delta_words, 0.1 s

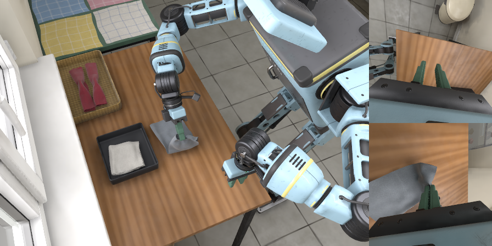R -9 1067 672, 22 83 -51, 31 -56 -77, 2. L 161 995 463, -9 100 -3, -92 -10 -38, 25. Base. Camera 1148, 0 83 56, 100 0 0

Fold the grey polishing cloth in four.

R left 12 up 2 away 23 tipnear 3 tipright 1 close 2 L right 0 B500500500
